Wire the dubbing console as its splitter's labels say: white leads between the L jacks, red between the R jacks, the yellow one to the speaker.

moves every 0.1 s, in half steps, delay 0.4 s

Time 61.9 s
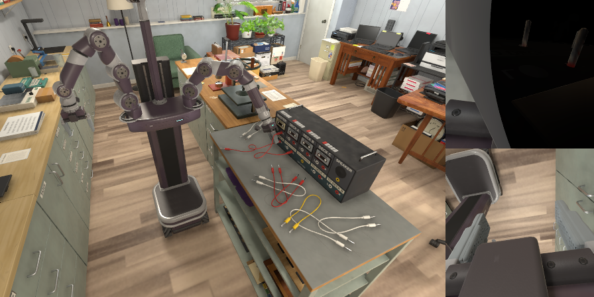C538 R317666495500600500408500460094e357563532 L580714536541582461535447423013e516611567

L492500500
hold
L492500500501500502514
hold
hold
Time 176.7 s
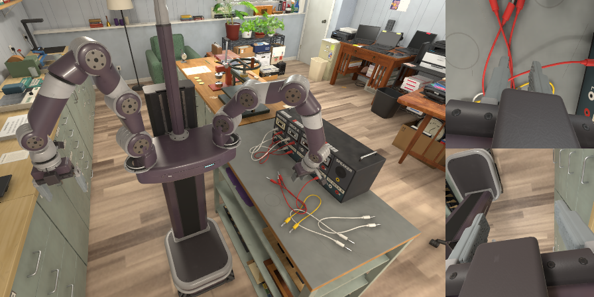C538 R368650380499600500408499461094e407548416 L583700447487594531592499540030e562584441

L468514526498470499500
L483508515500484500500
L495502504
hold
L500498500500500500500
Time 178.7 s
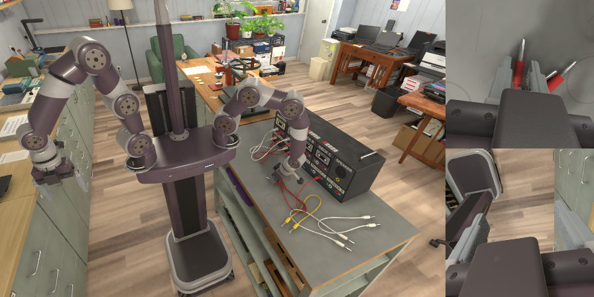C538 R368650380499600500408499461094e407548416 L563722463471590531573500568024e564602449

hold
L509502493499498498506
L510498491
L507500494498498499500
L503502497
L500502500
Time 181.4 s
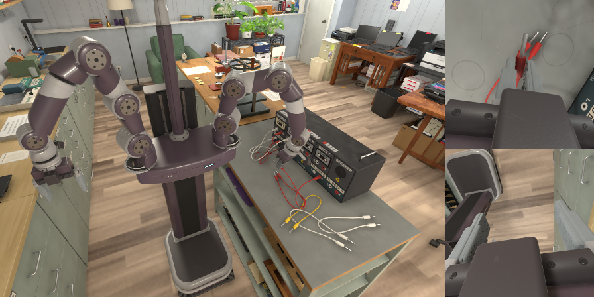C538 R368650380499600500408499461094e407548416 L570691463487596525584497554006e544572455

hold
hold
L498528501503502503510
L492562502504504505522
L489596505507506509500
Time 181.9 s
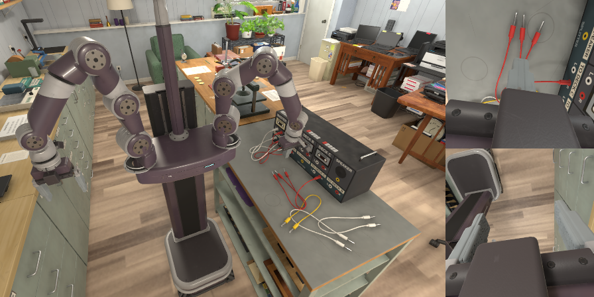C538 R368650380499600500408499461094e407548416 L574679463499597523593493535000e536565457

L489612505507508510508
L488602503507508509500
L490576503506506507500
L494540502
L496512501
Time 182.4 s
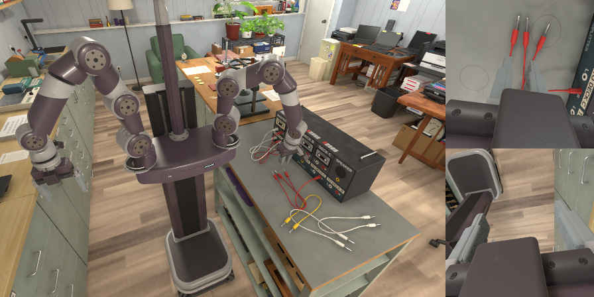C538 R368650380500600500408499461094e407548416 L572694464494596527595497532030e549579454

hold
hold
L496514509507500502496
L493530519514502505492
L489538522516502504500
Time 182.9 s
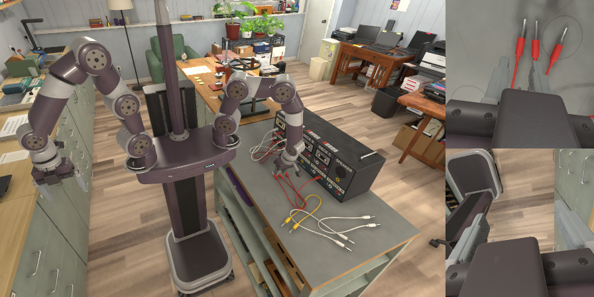C538 R368650380499600500408499461094e407548416 L571708464491595530596500529030e554588452

L489536522513502503500
L493528512509502502500
L497522503
L498522501
L500520500
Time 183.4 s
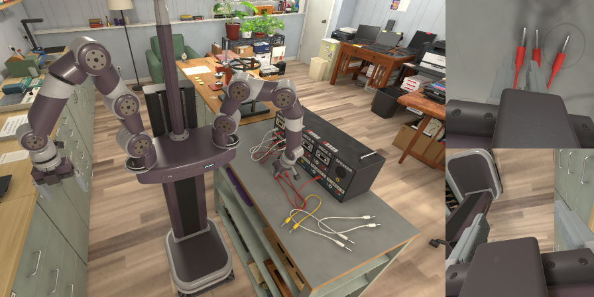C538 R368650380499600500408499461094e407548416 L569715468488592538596500528022e557596450

L500516500
Re500500500 L500510500e492512502
L500504500
hold
hold
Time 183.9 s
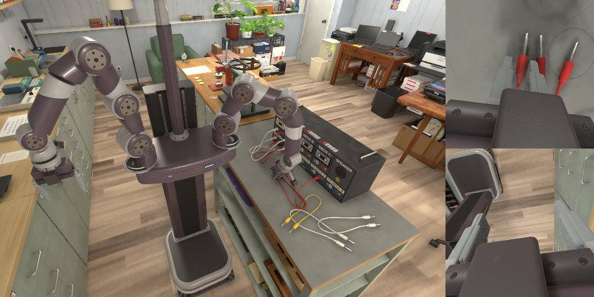C538 R368650380499600500408499461094e407548416 L568721469488591541596500527022e558602450

hold
L500504500500498500478
hold
hold
hold
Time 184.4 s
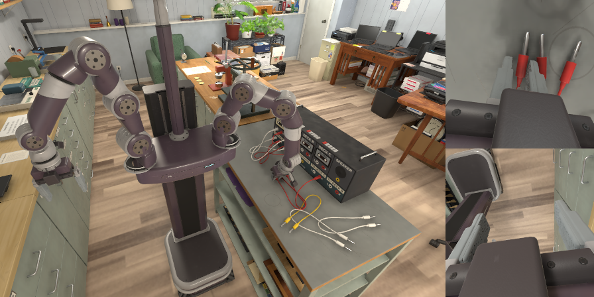C538 R368650380499600500408499461094e407548416 L568722469488591541596500527022e557603450

L502490501499502498500
L504466499
L512442490500512500500
L527428478501528502500
L544438465501540502500
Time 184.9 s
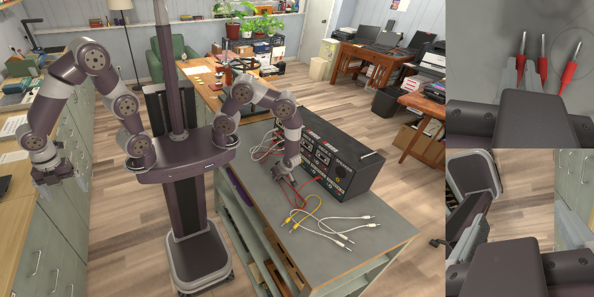C538 R368650380499600500408499461094e407548416 L568722469488591541596500528013e557602450

L558462455501546502500
L567484448500548500500
L571494447500550500500
L569498448500552500500
L569498448500552500500
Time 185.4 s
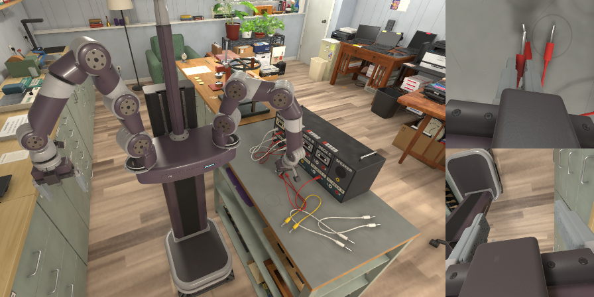C538 R368650380499600500408499461094e407548416 L576707463498591542600500505013e552591446

L569498448499550498500
L570498445499552498500
L569500448499550498500
L571500447500552500500
L569506448500552500500
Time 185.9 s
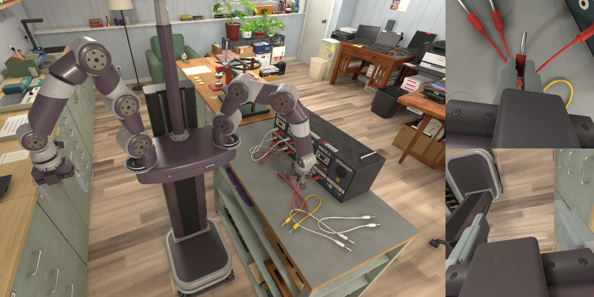C538 R368650380499600500408499461094e407548416 L594706449517590539591501458013e555593439

L565514451498550499500
L557524457498544499500
L540532470499534498500
L522528483499524498500
L508514492
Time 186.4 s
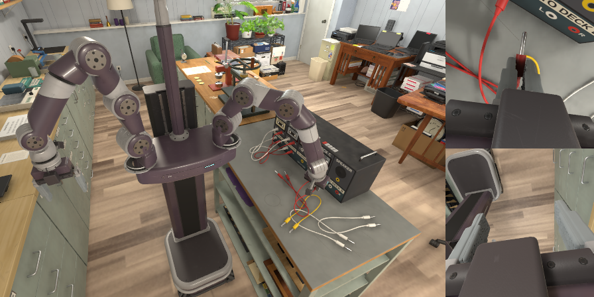C538 R368650380499600500408499461094e407548416 L613708435533590527562501421013e560598436

hold
L498498501
L499498502
hold
hold
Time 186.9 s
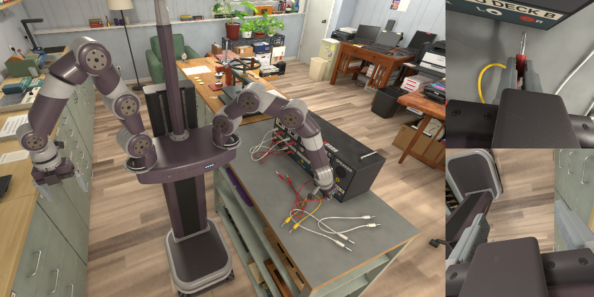C538 R368650379499600500408499461094e407548416 L621714429539590518542500409013e563604435

L499498502
hold
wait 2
L513500509
L525500514500502500500
L527498515
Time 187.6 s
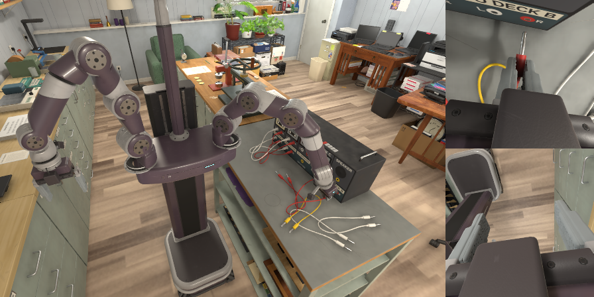C538 R368650380499600500408499461094e407548416 L621714429539590518542500409013e563604435

L520498511
L517496508
hold
hold
hold
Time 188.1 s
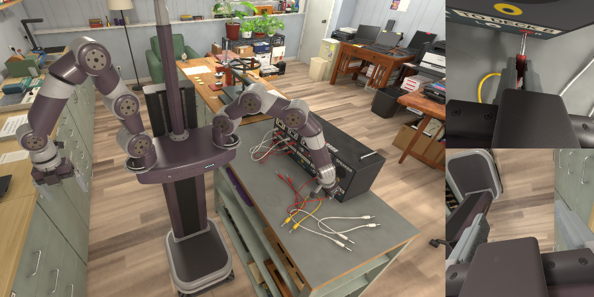C538 R368650379499600500408499461094e407548416 L626714431539590518541500409013e566605437

L508498506
L520498511
L529500515
L534500518
L536500519
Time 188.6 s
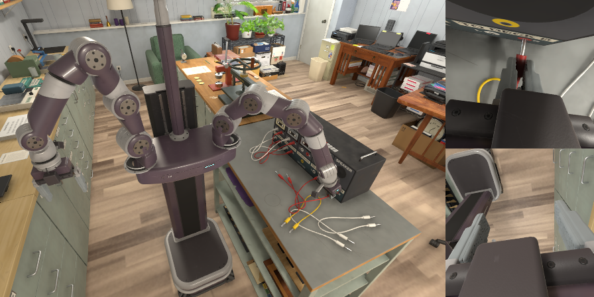C538 R368650379499600500408499461094e407548416 L627714432539590518541500409013e566606437

L539502520
L531502516
hold
L520500511
L517500510
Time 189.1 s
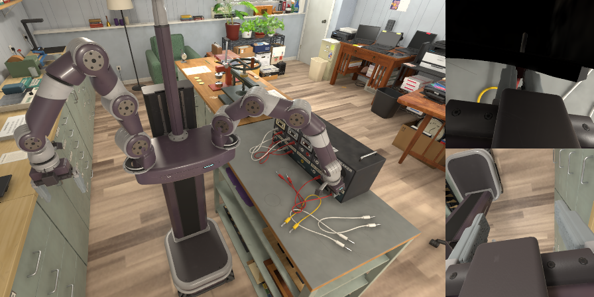C538 R367651379500600500408500461094e407548416 L632714434538591517541500409013e570607439

L508500506
L496500501
L494500500
hold
hold
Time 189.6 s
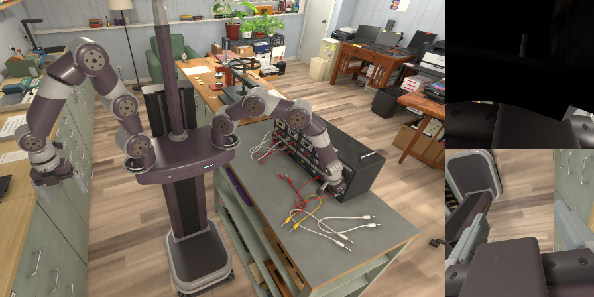C538 R368651379500600500408499460094e407548416 L632714434539591517541500409012e570607439

hold
L494500502500500500515
hold
hold
hold
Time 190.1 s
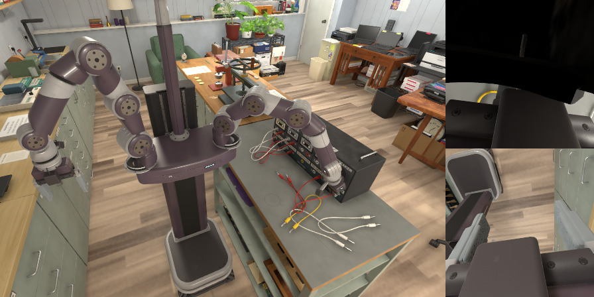C538 R368650379499600500408499460094e407548416 L632714434540590517541500409012e569607439

L498494501
L487476497500496500500
L475460499501492502500
L460464511501476502500
Re500500500 L447482527499458502500e489472497
